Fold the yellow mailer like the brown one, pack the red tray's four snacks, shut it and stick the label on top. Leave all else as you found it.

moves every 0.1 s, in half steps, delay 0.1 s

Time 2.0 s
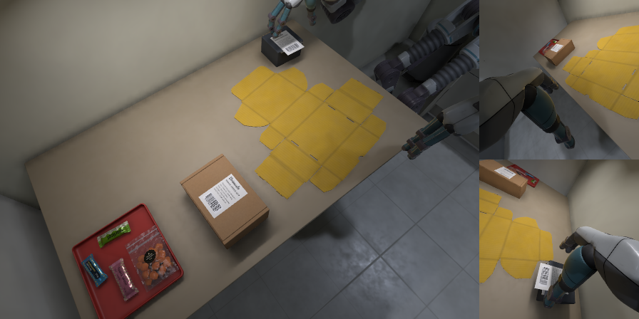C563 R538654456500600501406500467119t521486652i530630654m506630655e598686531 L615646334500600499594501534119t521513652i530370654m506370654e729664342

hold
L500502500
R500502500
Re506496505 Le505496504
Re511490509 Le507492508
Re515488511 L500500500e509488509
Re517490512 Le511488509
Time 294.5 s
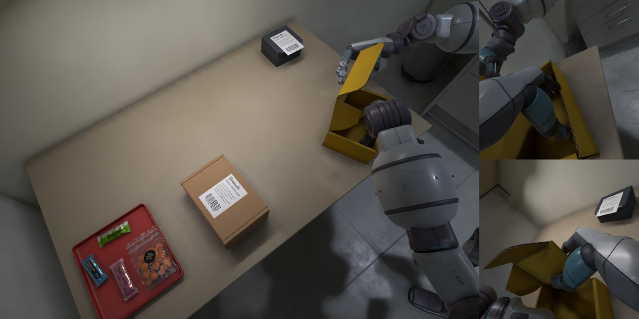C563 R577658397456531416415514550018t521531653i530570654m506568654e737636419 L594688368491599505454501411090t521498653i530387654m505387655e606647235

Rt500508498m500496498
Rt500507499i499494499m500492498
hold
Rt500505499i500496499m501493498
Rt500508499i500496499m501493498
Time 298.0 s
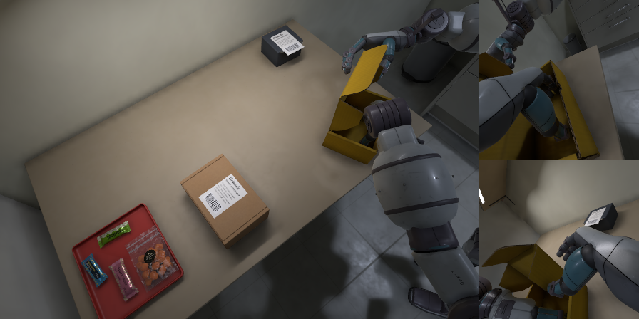C563 R590658410450532419416503553068t521510653i530599655m506598655e751638418 L594688369491599505454501411090t521498653i530387654m505387655e606647235

R518492541t500501500e511492505
R509494524t500502500
R502500510
Rt500503500
Rt500503500
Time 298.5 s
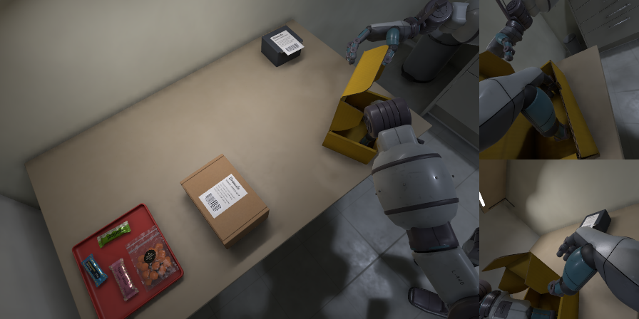C563 R593657416450532419416503553066t522512653i530599655m506598655e753637418 L594688369491599505454501411090t521498653i530387654m505387655e606647235

Rt500503500
Rt500503500
Rt500503500
R497504501t500503500
R497506501
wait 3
R514494522503500497500 L499482497497496501500t500491501i500507501m500504500
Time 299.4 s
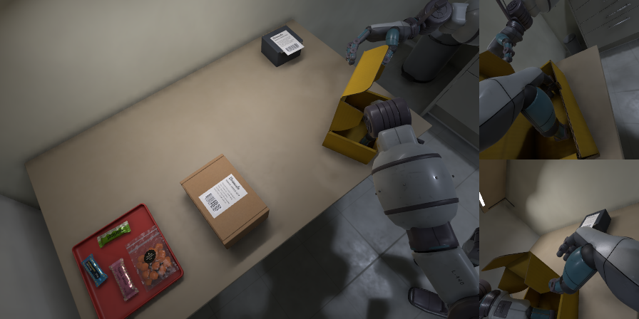C563 R593657416450532419416503553061t522517653i530599655m506598655e752637418 L594688369491599505454501411090t521498653i530387654m505387655e606647235

R530486536510500493500 L497444497497490501500t501480500i500514500m500508499
R534484518522500486500 L495426496498470499500t501470499i500521500m501512499
R530494478532500477500 L500440491499452497500t502469496i500521498m501513498
R520500465532500477500 L502464490501454498500t499508500i500497500m500500501
L500482496503476499500t499515501i500493500m500499501
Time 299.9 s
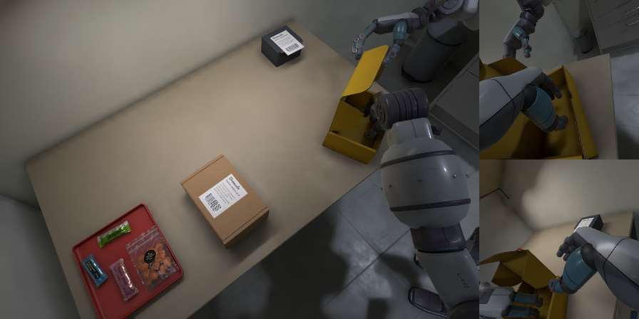C563 R599656419454547425416504554061t522517653i530599655m506598655e758624424 L594676368492600502472500404044t522469652i530408654m506399654e604645233

Lt499513502i500495501m500501501
R498506504500500500500 Lt500497500i500506500m500508500
L499502502499500502500t500491500i500510500m500510500
Lt500494500i500505500m500511500
L501500498500500500500t500496500i500505500m500505500
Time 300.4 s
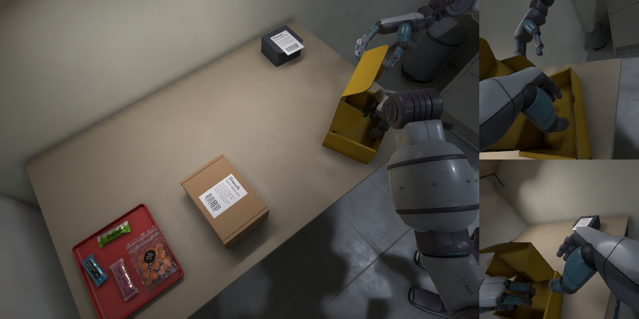C563 R600656417456555429416504555061t522517653i530599655m506598655e759618427 L593674367491600502483501401047t522476653i530409655m506407655e604645231

Lt500497500i500504500m500505500
L500502500t500497500
R499500502 L499500502t500496499i500503499
R502500495506500496500 L500494500500492500500t499500500i500501500e506510501
R511502476521502488500 L500476496501470498500t500499500e516522499
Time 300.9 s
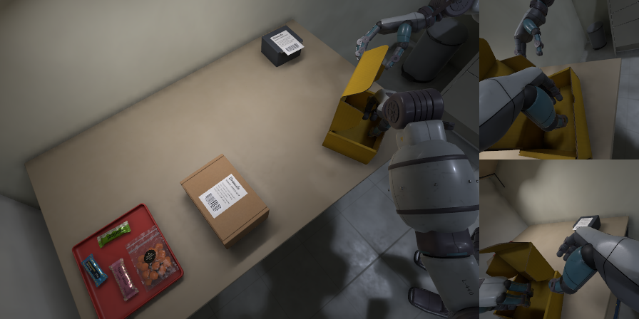C563 R600656417456555429416504555061t522517653i530599655m506598655e759618427 L593674367492600502483501401037t522471653i530414654m506413655e604645231

R518504460534502478500 L501462489502448496500t500492499i500505499m500503499
R522502457541502473500e499446517 L499454488503438497500t500499500i500499500m500501500
R522506457541502473500 L502464486503438497500
R519504463539504476500 L508476486502438496500i500497501
R512504479525502483500 L514490484501440498500
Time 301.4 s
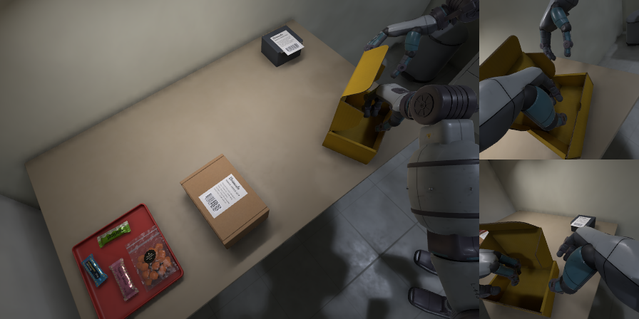C563 R605657408467579448418503557061t522517653i530599655m506599655e759608430 L593665364494600502525503403033t521468653i530415654m506415654e608650231

R503500493 L516496483501440498500
L520500480501440498500
L520500480501440498500
L522502481499442497500e522518528
R500500500502500501500 L519508482499446497500e500496520
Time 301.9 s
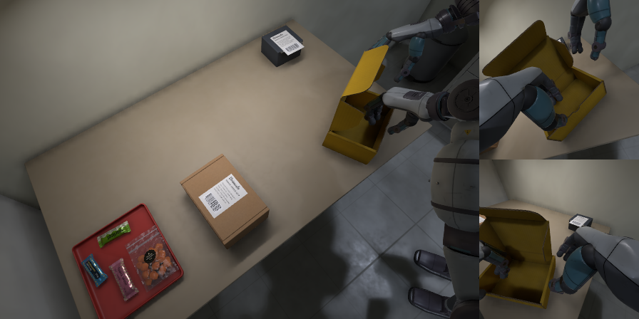C563 R606658406473586457419503558061t522517653i530599655m506599655e757608430 L598664359497600502575503434035t521470653i530414655m506415655e617659236

L512524488501464498500e486484502
R500502500500500500500 L505546494498482499500e492496488
L501558498e507510485
L502558501e514516484
L500536500e510512487
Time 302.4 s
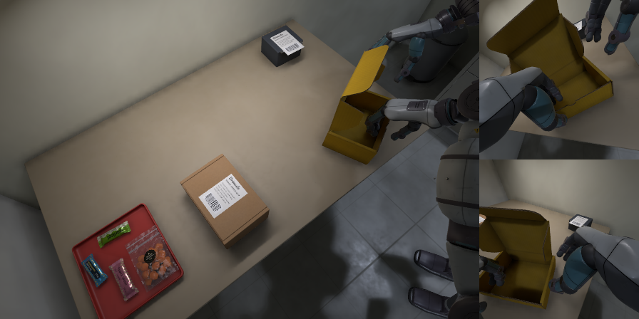C563 R606658406473586458419503558061t522517653i530599655m506599655e757608430 L600671357498600501588502452035t521470653i530414655m506415655e616659235

R500500500 L501514498e503506493
hold
L500500500
hold
hold
R503500499 L503500499
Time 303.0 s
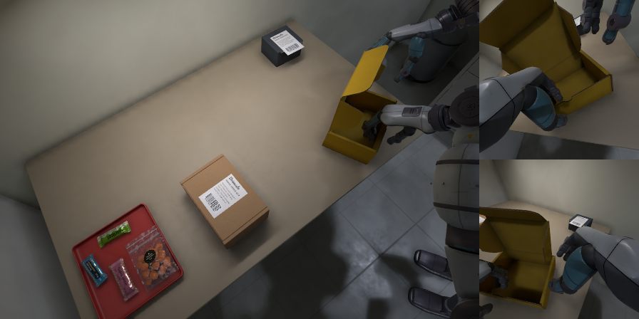C563 R606658406473586458419503558061t522517653i530599655m506599655e757608430 L600676357498600501588502452035t521470653i530414655m506415655e617660234

R503498499 L503498499
hold
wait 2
Lt500498500i500502500m500502500
Lt500495500i500506500m500505500
Lt500495500
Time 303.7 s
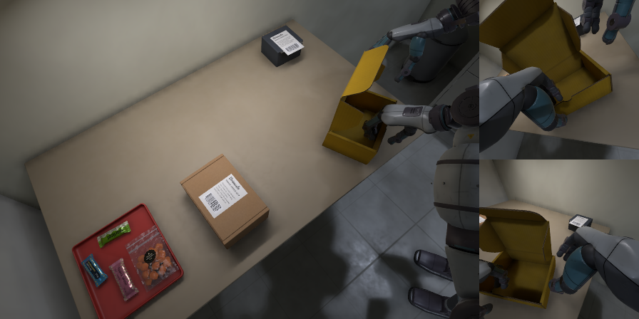C563 R607658406473586458419503558061t522517653i530599655m506599655e758608430 L600676357498600501588502452035t521470653i530415655m506415655e617660234

Lt500495500i500506500m500505500
Lt500496500i500506500m500505500
Lt500496500i500506500m500505500
Lt500496500i500506500m500505500
Lt500496500i500506500m500505500
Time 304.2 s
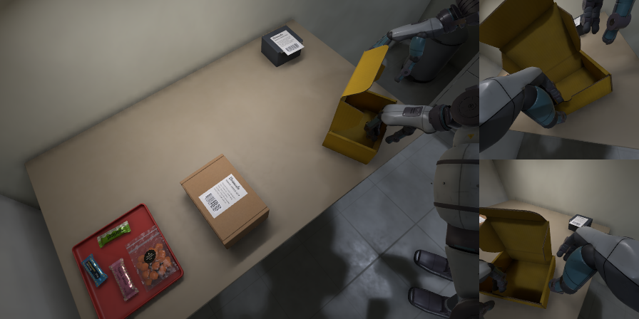C563 R607658406473586458419503558061t522517653i530599655m506599655e758608430 L600676357498600501588502452018t521463653i530424655m506423655e617660234

Lt500496500i500506500m500505500
Lt500496500i500506500m500505500
Lt500496500i500506500m500505500
Lt500496500i500501499m500505500
Lt500495500i500500499m500505500
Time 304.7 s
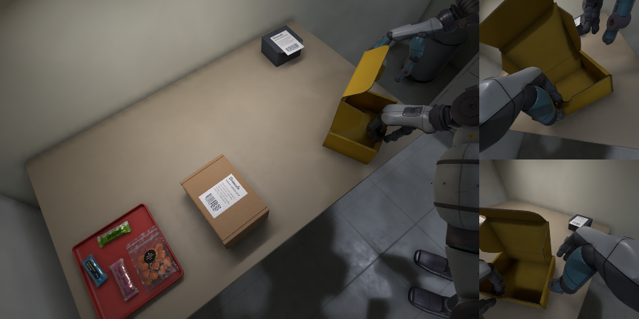C563 R607658406473586458419503558061t522517653i530599655m506599655e758608430 L600676357498600501588502452003t522456653i530433655m506431655e617660234

Lt500498500
Lt500492497i500508498m500502498
Lt502483493i499515495m500505496
Lt503475490i499518493m500508495
hold
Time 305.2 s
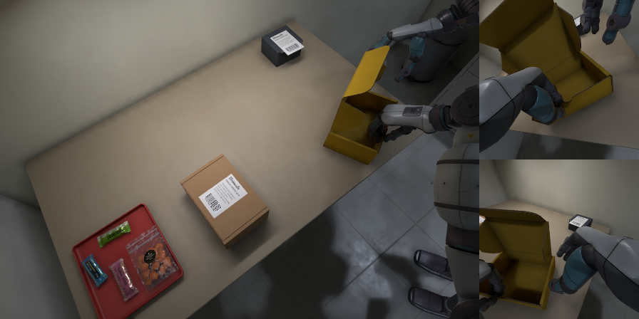C563 R607658406473586458419503558061t522517653i530599655m506599655e758608430 L600676357498600501588502452000t522453653i529436654m506434654e617660234

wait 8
R499500497 L498498499
R490500493500502500500 L483492494500504500500
R475500487500506500500 L464486488500506500500
R459500479500512500500 L440490482500510500500
R447500471500514500500 L425496477500514500500
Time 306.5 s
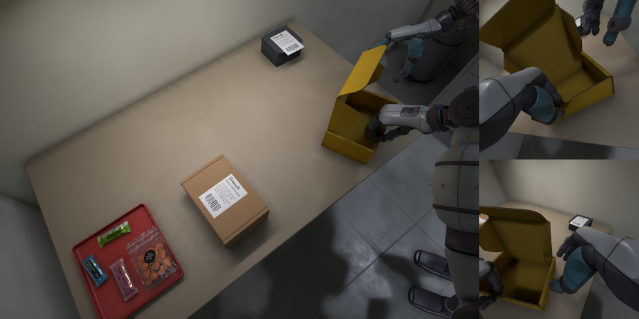C563 R605658405472586458420503560061t522517653i530599655m506599655e755610430 L597674356498600501587502450000t521453653i529436654m505434654e615659232

R442500467500514500500 L416500473500514500500e471474452
R442498467502514501500 L415500474503514499500e472472454
R442500467502516501500 L415500474503514499500
R443500465500516500500 L416500473502516501500
R441500465500516500500 L416498473502516501500
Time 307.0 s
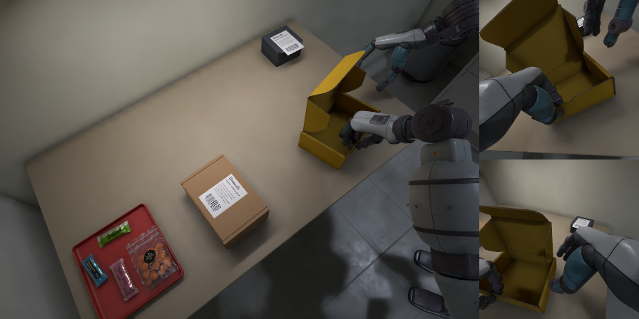C563 R588658396466586462429503570061t522517653i530599655m506599655e736623426 L574674349498600501579502438000t521453653i529436654m505434654e608651220

R441500465502516501500e427530478 L416500473500514500500
R442502463503516499500 L416500473500514500500
R442498463501514498500 L417500475502514501500
R440500462500514500500 L418500473502514501500e481470478
R440500462502514501500 L416502473502514501500e480470482
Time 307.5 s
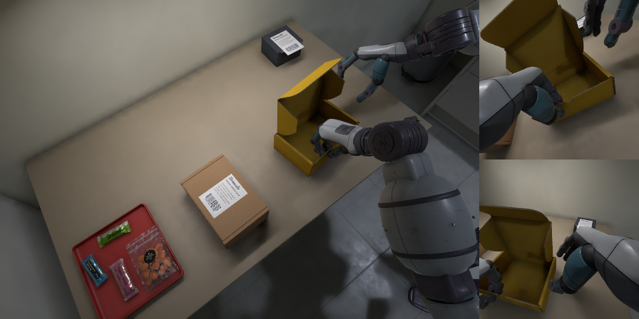C563 R574658388462586467438503579061t522517653i530599655m506599655e720629420 L554674343498600501570502429000t521453653i529436654m505434654e604646215

R440500462502516501500 L415498474502514501500
R441502460500516500500 L418500473500514500500
R439500459500516500500 L416498473502514501500
R441498460502514501500e427508458 L419500474502514501500
R451500467502512501500e441504466 L433508478500512500500
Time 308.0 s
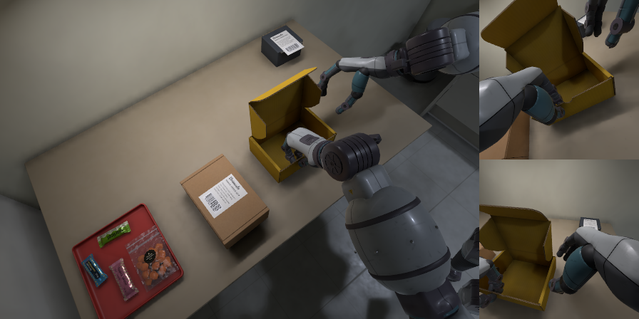C563 R557658377458586473451503587061t522517653i530599655m506599655e697635408 L530674335499600502559502419000t521453653i529436654m505434654e598637213

R464498477502510501500 L451508487500508500500
R483504488 L477510494
R495500496 L492500499
L501498498501500503500
hold
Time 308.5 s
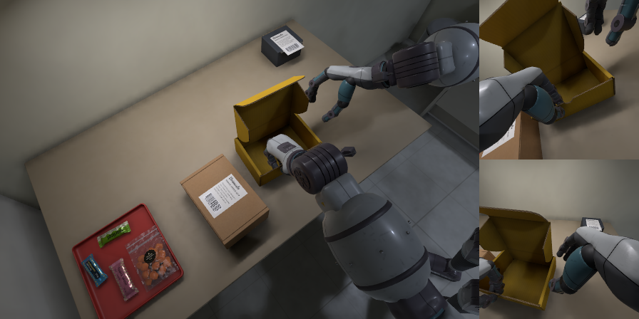C563 R550658373456586476455502589061t522517653i530599655m506599655e691636405 L522675333499600502555502416000t521453653i529436654m505434654e597635214

hold
hold
hold
L502500501 B500501499
hold
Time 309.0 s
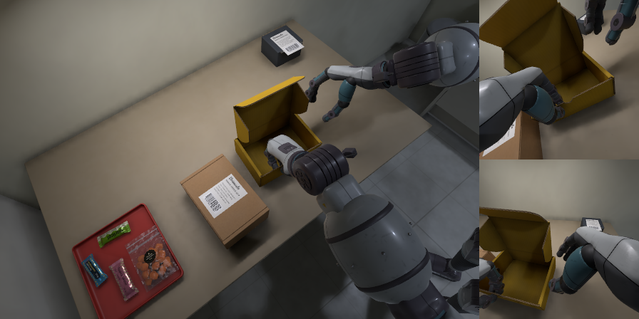C563 R551658373456586476455502589061t522517653i530599655m506599655e691636405 L522675333498600502555503416000t521453653i529436654m505434654e597635214

R501500498 L503500499 B501502499
R503500499 L503500497 B502502499
R503500499500498500500 L503500497 B502503498
L503502497498498499500 B502503497
R503500497 L505500498 B502504497
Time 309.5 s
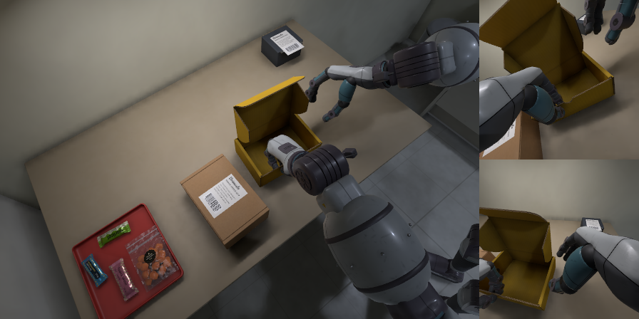C563 R551658373456586476455502589061t522517653i530599655m506599655e691636404 L522675333498600502555503416000t521453653i529436654m505434654e596636213

L507500499 B503504497
R503502497500498500500 L506500496 B503505497
R503502497 L504502495500498500500 B503506496
R505502498 L506500496t502477491i500517493m501506497 B503506496
R505498498500498500500 L509500495500498500500 B504506496
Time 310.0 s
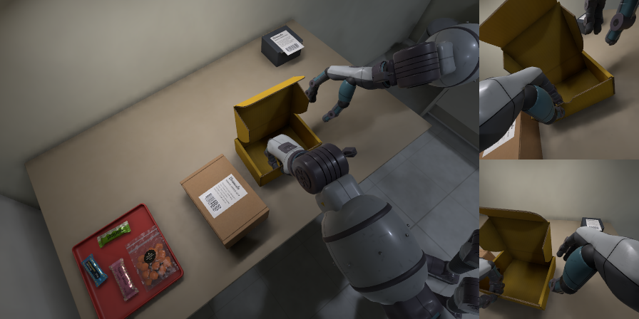C563 R551658373456586476455502590061t522517653i530599655m506599655e692636403 L522675333499600502555502416000t521453653i530436654m506434654e593636212

R505498498 L509498495500498500500 B504507495
R505500498498498499500 L509500495 B504507495
R504502495 L509500495500498500500 B504508495
R507500494500498500500 L510500493 B505508495
R507500494500496500500 L510500493500498500500 B505509494
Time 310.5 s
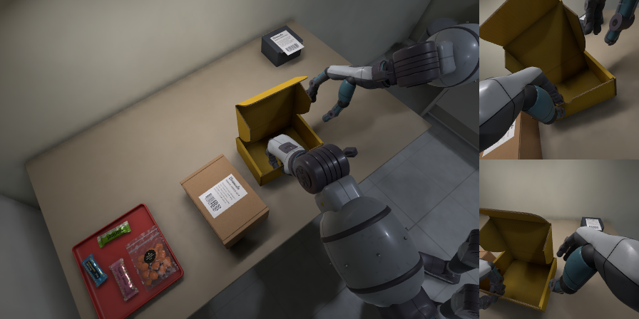C563 R551658373456586475456503590061t522517653i530599655m506599655e692636402 L522675333498600502555503416000t522453653i532437654m506434654e589638209

R506498496 L510500492 B505509493
R508500497500498500500 L511500494500498500500 B506510493
R509500495500498500500 L512500492500496500500 B506510493
R508500497500496500500 L512502492 B506510493
R508500497500496500500 L512502492498498499500 B506510492
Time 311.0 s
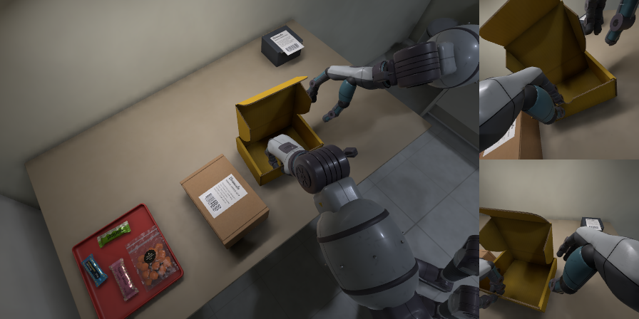C563 R551658373456586475455503589061t522517653i530599655m506599655e693637401 L522675333498600502555503417000t522453653i531437654m506434654e585638207

R509500495 L512498492498498499500 B507511492
R509500495500496500500 L514498493500496500500 B507512492
R507500494 L513500491t503476490 B507512492
R510500493500496500500 L514502489501496498500 B507512491
R510500493 L515500491e500498485 B507513491
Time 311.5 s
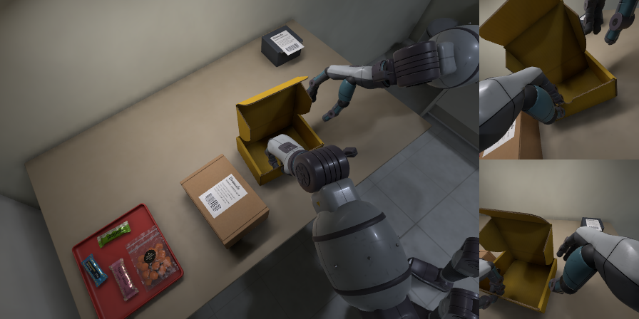C563 R551658373456586475455503589061t522517653i530599655m506599655e693637399 L522675333499600502555503416000t522453653i532437654m506434654e578640204

R511500496500496500500 L517500492498496499500 B507513491
R511500496500496500500e509492509 L515498491 B508513491
R511500494500496500500 L516502490500496500500 B508513491
R511500496500496500500 L516502490500496500500 B508514491
R510502492 L516500490500496500500 B508514490
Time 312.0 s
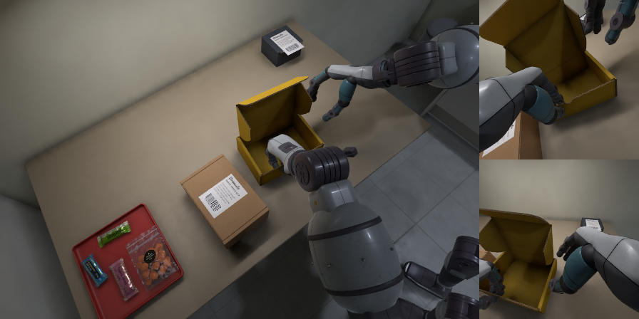C563 R551658373456586475455503589061t522517653i530599655m506599655e694636397 L522676333499600502555502416000t522453653i532437654m506434654e570641201

R512500492500496500500 L516498490 B508514490
R511500494500496500500 L518500490498496499500 B509515490
R511500496500496500500 L518502490498496499500 B509515490
R510500493500496500500 L518500489500496500500t503476491i497517492 B509515489
R512500492500494500500 L517502488500496500500 B509515489
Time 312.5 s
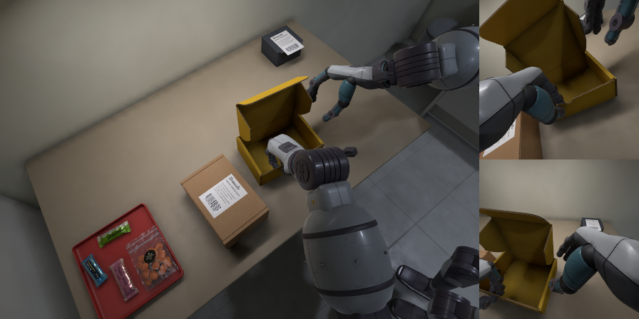C563 R551658373456586476456502590061t522517653i530599655m506599655e695636395 L522675333499600502555502416000t522453653i531437654m506434654e563642200

R514498493 L518498489500496500500 B509515489
R513500495498496499500 L518500489498496499500t505476491i502516493 B509515490
R511502494498496499500 L520500489498496499500 B509515490
R511502494500496500500 L519500491500496500500 B509516489
R512500492500496500500 L518500489500496500500 B509516489
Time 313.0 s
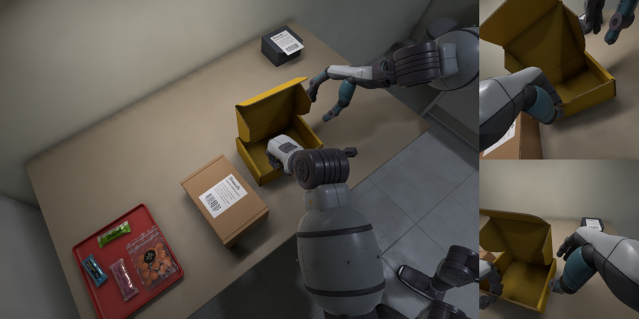C563 R551658373456586475456503590061t522517653i530599655m506599655e696636391 L522675333499600502555502416000t520454653i526437654m506434654e553644198

R512500492500494500500 L518500489500496500500 B509516489
R512498492 L518500489500494500500 B509516489
R511500494500496500500 L520502489 B509516488
R511500494500496500500 L518500489498496499500 B510516489
R513500495500494500500e515490507 L518498489498496499500 B510516489
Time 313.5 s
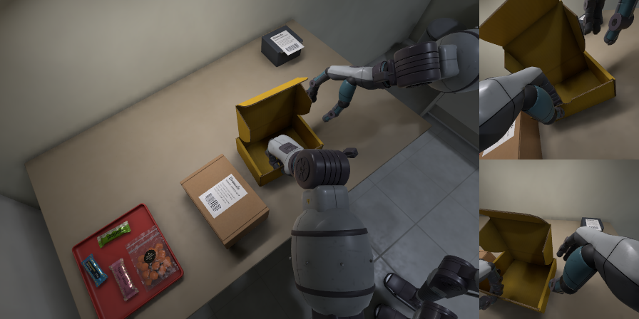C563 R551658373456586476456503590061t522517653i530599655m506599655e697636388 L522676333499600502554503416000t520454653i527437654m506434654e546645197

R513500495 L518500489498496499500 B509516489
R511500494500496500500 L518502489500496500500 B509516489
R513500491500494500500 L518500489500496500500 B509516489
R512500492 L518500489500496500500 B510516489
R511500494500496500500 L518500489500494500500e501500492 B509516489
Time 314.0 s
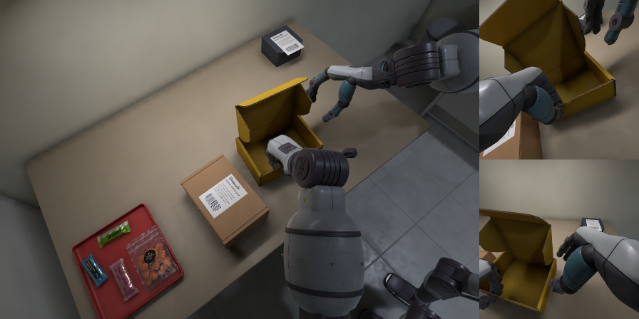C563 R551658373456586476455502589061t522517653i530599655m506599655e698634385 L522675333499600502554502416000t520454653i527437654m506434654e537647196

R511502494498496499500 L518500489 B509516489
R514500493498496499500 L520498489498496499500 B509515489
R515500491500496500500 L520500489498496499500 B509515489
R511500494500494500500 L519502491500496500500 B509515489
R511502494 L518502490499496502500 B509515489
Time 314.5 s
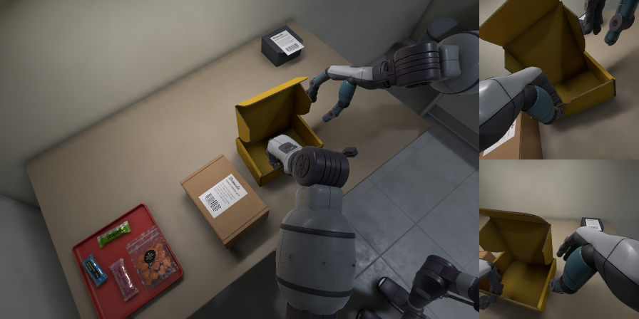C563 R551658373456586476456503590061t522517653i530599655m506599655e699634382 L522675333499600502555502416000t520454653i527437654m506434654e527648197

R511500494500496500500 L517500488500496500500 B509515489
R511500494500496500500 L518498489498496499500 B509515490
R511498494500496500500 L517500488498496499500 B509515490
R511500494500496500500 L518500490500496500500t506476491i502517492m500506498 B508515490
R511500494500496500500 L518500490500496500500 B508514490
